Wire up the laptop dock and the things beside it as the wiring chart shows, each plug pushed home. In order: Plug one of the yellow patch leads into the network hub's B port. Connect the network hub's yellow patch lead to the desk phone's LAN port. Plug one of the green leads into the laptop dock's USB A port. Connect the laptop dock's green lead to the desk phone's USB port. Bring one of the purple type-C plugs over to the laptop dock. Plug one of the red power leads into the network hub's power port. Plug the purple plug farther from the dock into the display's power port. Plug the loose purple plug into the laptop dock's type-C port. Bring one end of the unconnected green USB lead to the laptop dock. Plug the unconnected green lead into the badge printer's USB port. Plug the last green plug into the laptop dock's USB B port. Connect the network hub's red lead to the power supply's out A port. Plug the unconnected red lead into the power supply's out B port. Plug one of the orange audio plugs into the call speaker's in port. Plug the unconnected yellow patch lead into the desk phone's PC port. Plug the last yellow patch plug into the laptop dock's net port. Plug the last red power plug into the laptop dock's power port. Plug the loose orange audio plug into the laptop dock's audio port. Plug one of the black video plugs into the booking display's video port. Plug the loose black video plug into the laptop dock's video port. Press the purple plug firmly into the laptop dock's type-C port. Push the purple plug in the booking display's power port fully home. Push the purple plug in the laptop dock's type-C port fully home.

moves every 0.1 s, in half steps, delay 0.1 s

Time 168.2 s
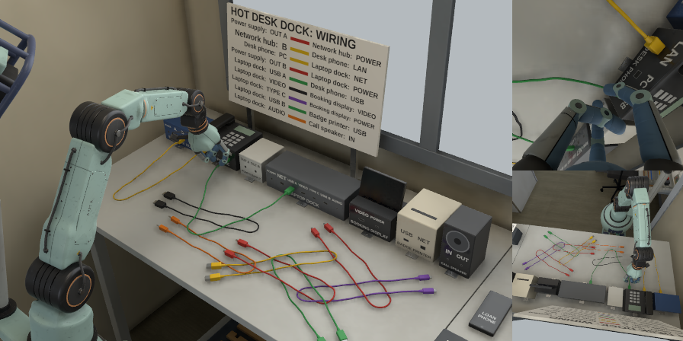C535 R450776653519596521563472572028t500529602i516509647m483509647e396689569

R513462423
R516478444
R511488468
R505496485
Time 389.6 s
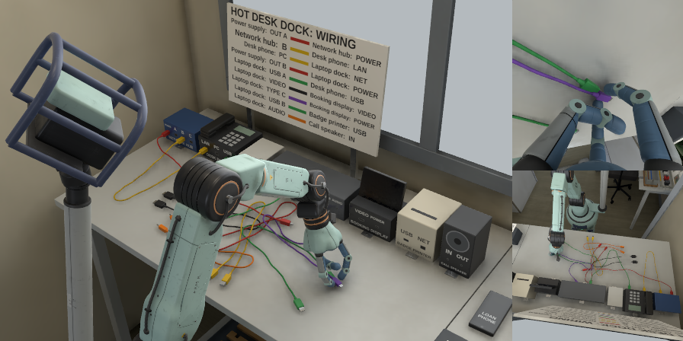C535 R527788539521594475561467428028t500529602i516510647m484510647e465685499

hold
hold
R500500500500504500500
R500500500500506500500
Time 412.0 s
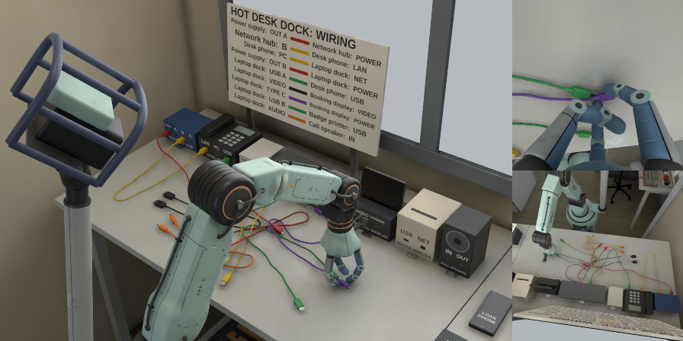C535 R532789539501599488530489405029t500529602i516510647m483510647e471687499

R496500498502468499500
R496498498502466499500
R496498498502466499500
R498500497502466499500
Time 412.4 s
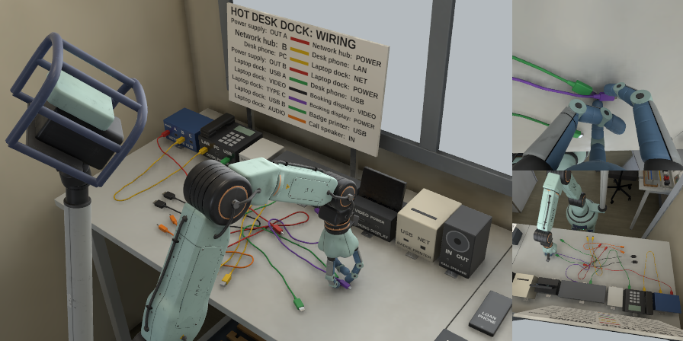C535 R532788539504599490550490414028t500528602i516510647m483510647e469686497

R498500497502466499500
R498500497503468501500
R498500497503470501500
R498500497502476499500
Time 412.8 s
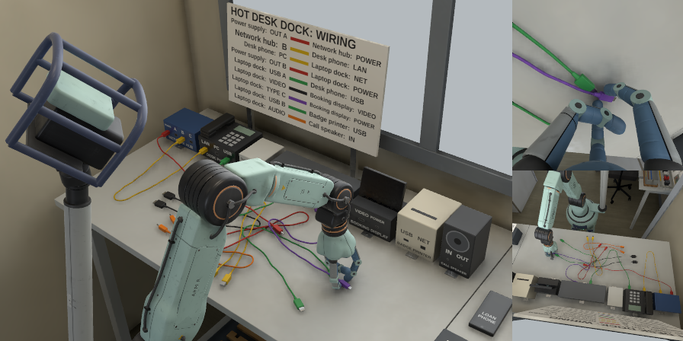C535 R531788538506600493571491430029t500529602i516510647m483510647e467685496

R498500497500482500500
R499500498500490500500
R500500500500496500500
hold
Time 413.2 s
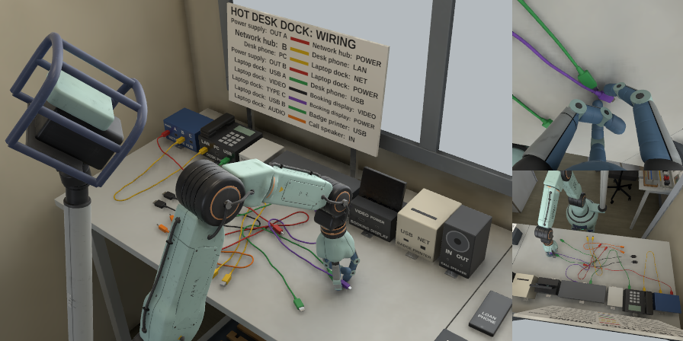C535 R531788537507600495580491441028t500528602i516510647m483510647e466684495

hold
R505500497507512508500
R509500495511520515500
R507502496509514511500
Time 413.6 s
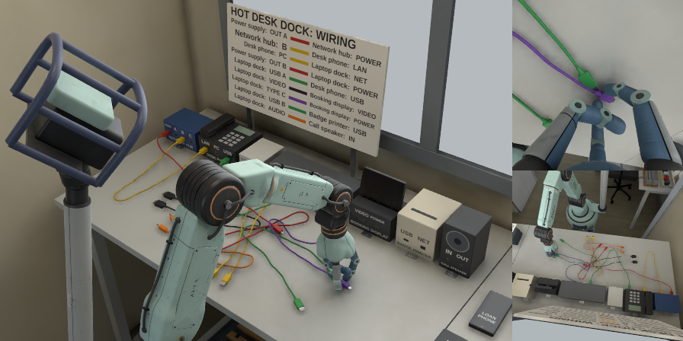C535 R531788537505600497578494438029t500529602i516510647m483510647e467684495

hold
hold
hold
hold
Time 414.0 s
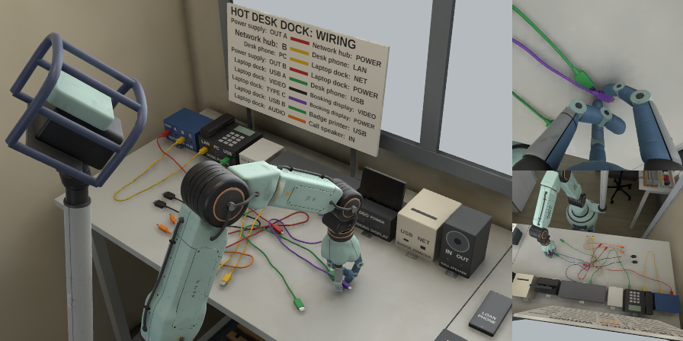C535 R532789537500600501575501433029t500529602i516510647m483510647e468685495

R500502500
R498504501
hold
hold
Rm500499500
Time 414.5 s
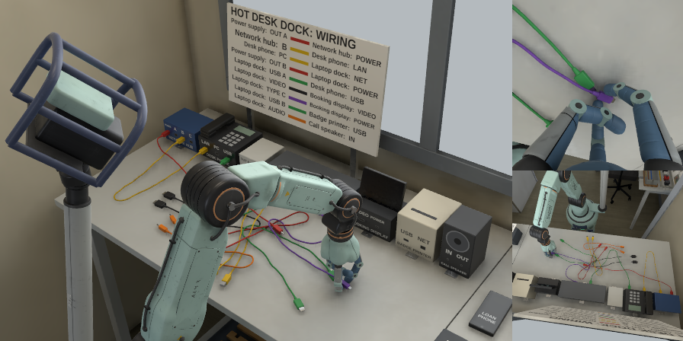C535 R532789537500600501575500433028t500529602i516510647m484510646e468685495

Ri501499500m500499501
Rm500498501
hold
Ri492495500
Ri492496500m512493499
Rm511493500
Ri492497499
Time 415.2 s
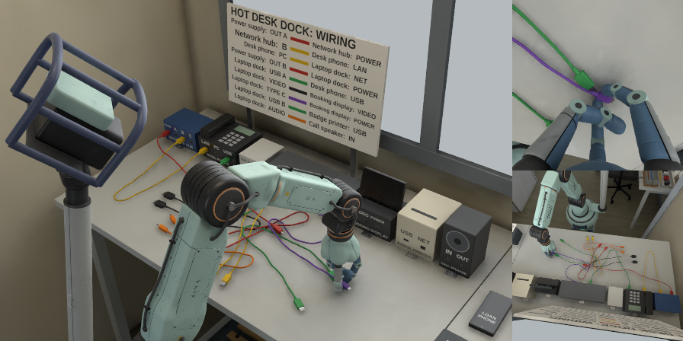C535 R532789537500600501575500433023t500528602i512506647m486508647e468685495

R501504502i487497497
Ri482497494
Ri480497491
Ri478498488
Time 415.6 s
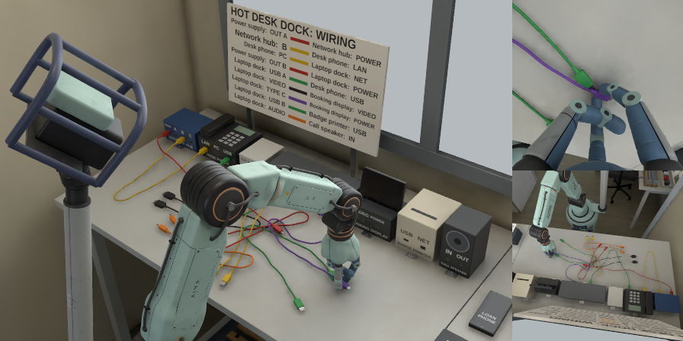C535 R532788537500600501575500433020t500528602i512504649m488505649e468685495

Ri480501489
Ri481504490
Ri481506490
Ri481506489
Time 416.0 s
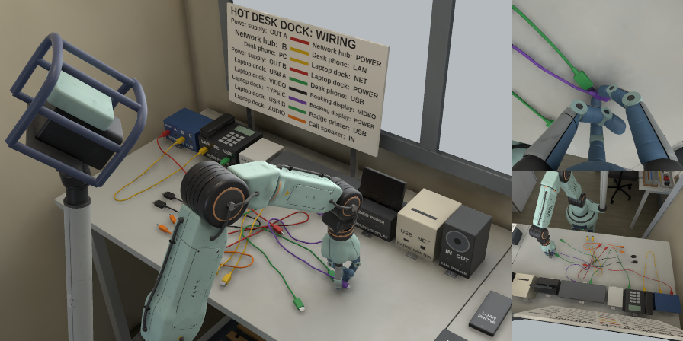C535 R532788537500600501575500433020t500528602i509504647m486505650e468685495

Ri481503489
Ri482496490
hold
Ri504489502
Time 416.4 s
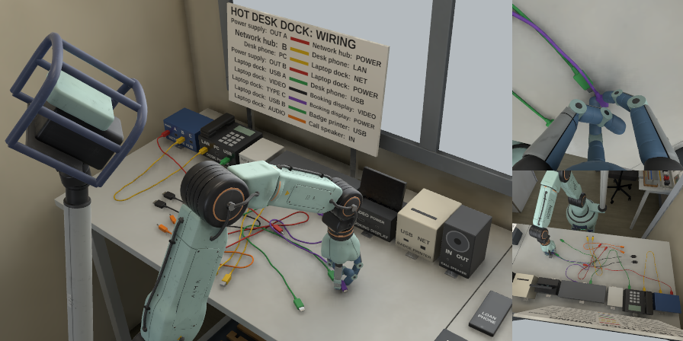C535 R532788537500600501575500433023t500529602i505515645m485502650e468685495

Ri508481502
Ri506480501
Ri501480497
Ri492490495
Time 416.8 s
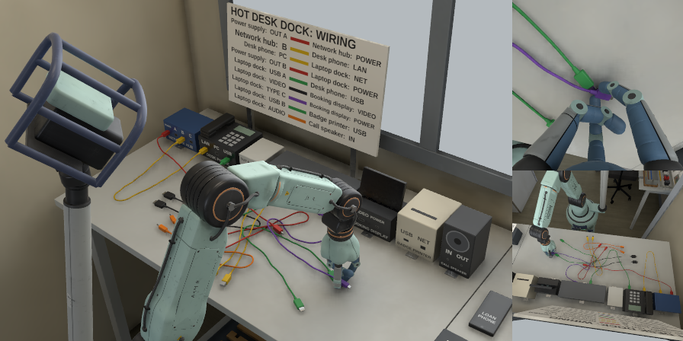C535 R532788537500600500575500433020t500528602i515499648m490502648e468685495

Ri486504495
Ri486515496
Ri492518498
Ri494520498
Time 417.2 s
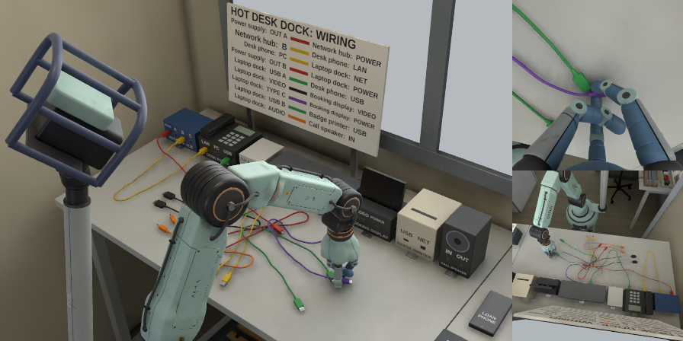C535 R532788537500600501575500433018t500529602i512493645m491503648e468685495

Ri492518497
Ri486514495
Ri485505497
Ri497494502
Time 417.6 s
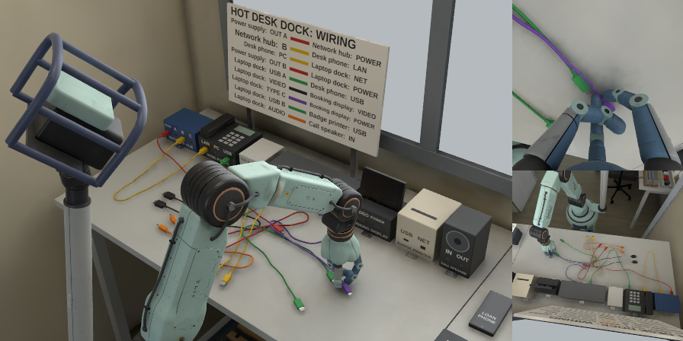C535 R532789537500600501575500433018t500528602i506515644m493502647e468685495

Ri504489503
Ri507489502
hold
Ri502495500
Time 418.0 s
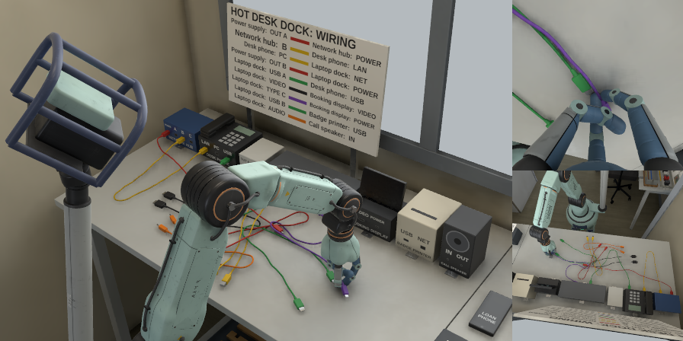C535 R532789537500600501575500433014t500529602i506509647m494500647e468685495

Ri502494500
Ri502493499
hold
Ri499498500
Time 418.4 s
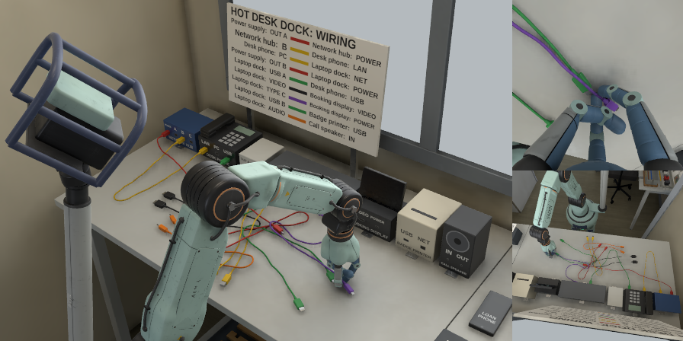C535 R532789537500600501575501433013t500528602i510502647m495501647e468685495

Ri498503500
Ri498504501
Ri499504500
hold
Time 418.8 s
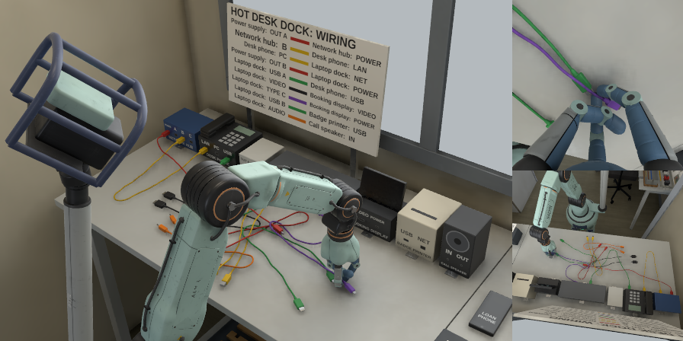C535 R532789537500600501575501433013t500528602i509502647m495501647e468685495

Ri499504500
Ri499502500
Ri499500500
Ri500499500
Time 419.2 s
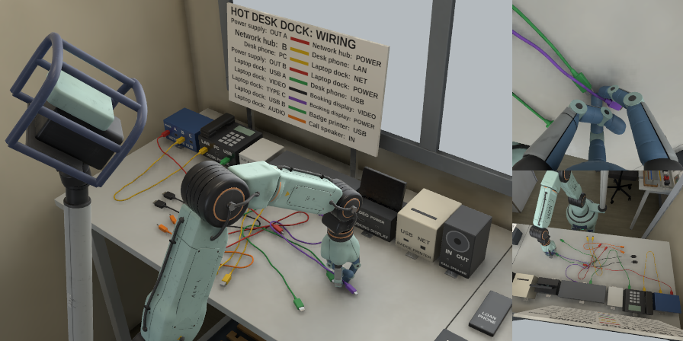C535 R532789537500600501575501433013t500529602i509506647m495501647e468685495

hold
R500498500i500498500
R500494500
R500492500
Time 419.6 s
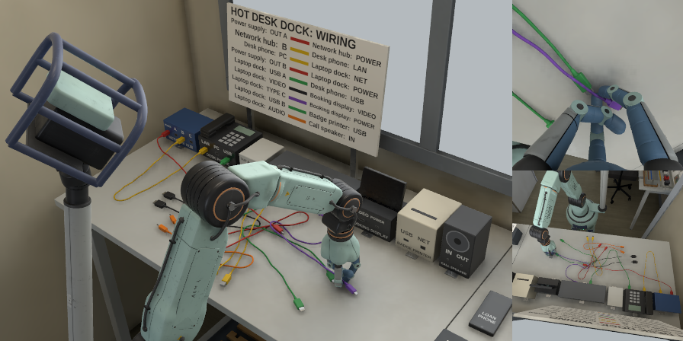C535 R532789537500600501575501433013t500528602i509505647m495501647e468685495

R500492500i499500499
R500492500
R500492500i499501500
R500492500
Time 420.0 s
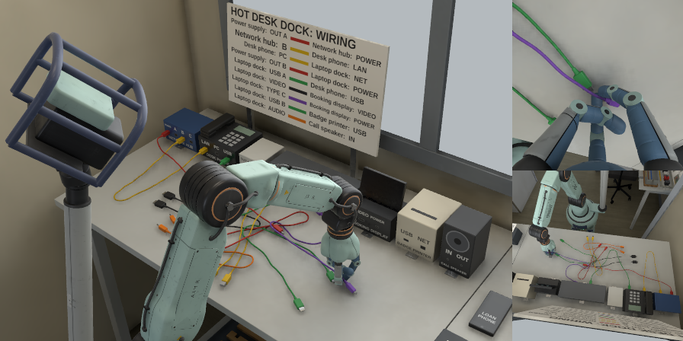C535 R532787537500600501575501433013t500529602i509504647m495502647e468684494

hold
R500498500
hold
hold
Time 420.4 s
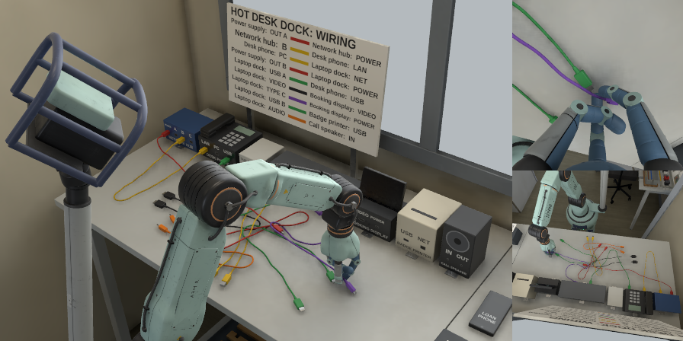C535 R532786537500600501575501433013t500528602i509505647m495502647e467684494

hold
R500496500
R500490500
R498490504
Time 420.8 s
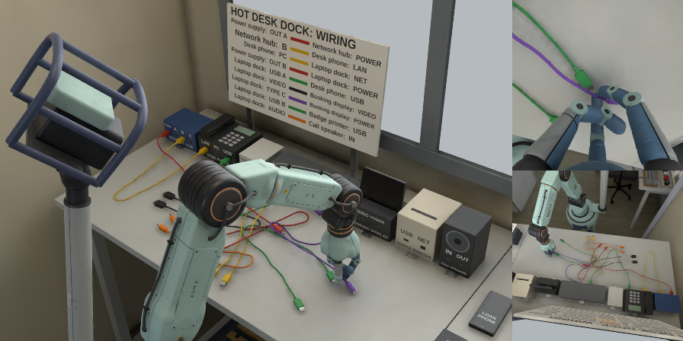C535 R532785537500600501575501433014t500529602i509505647m495502647e467684494

R492492507
R487496510
R485498514
R484500516
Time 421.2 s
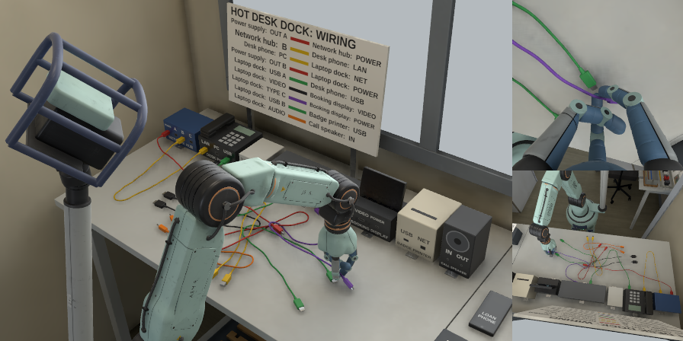C535 R530784539500600501575500433014t500529602i509505647m495502647e466683493

R482500517
R482500517
R483500515
R486502513
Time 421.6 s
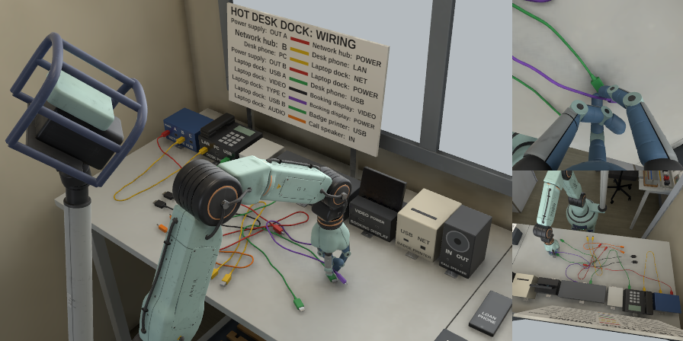C535 R526784543500600501575500433014t500528602i509505647m495502647e465683494

R489502509
R496506505
R498508501
R500508500
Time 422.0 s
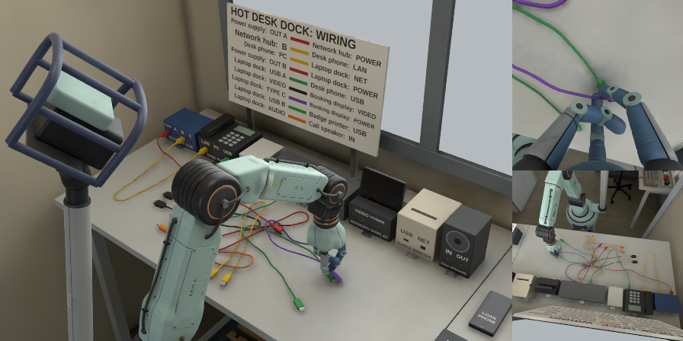C535 R524785544500600501575500433014t500529602i509505647m495502647e464683494

R500504500
R500502500
hold
hold
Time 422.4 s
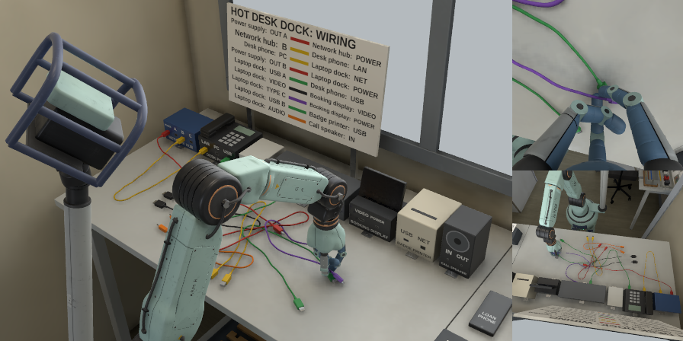C535 R524786544500600501575501433013t500528602i509505647m495502647e465683495

hold
R500496500
R502492499
R501494495
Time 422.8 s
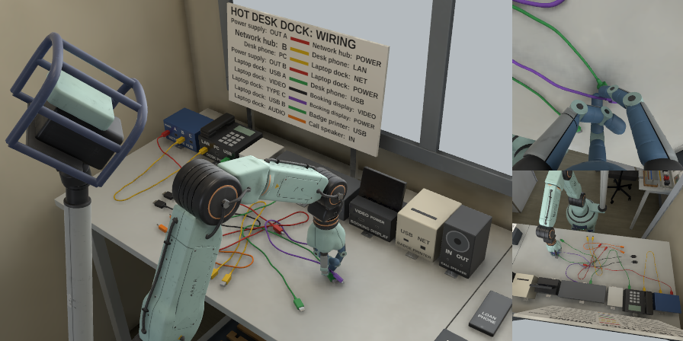C535 R524785544500600501575501433014t500529602i509505647m495502647e465683494

R499498491
R499504494
R499508498
R500508500
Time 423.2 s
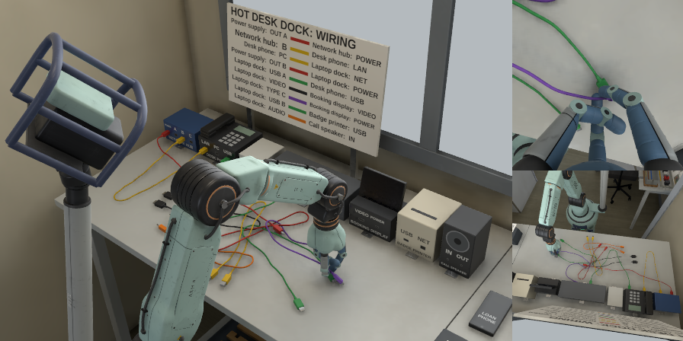C535 R524785543500600501575501433014t500529602i509505647m495502647e464683494

R500506500
hold
hold
hold
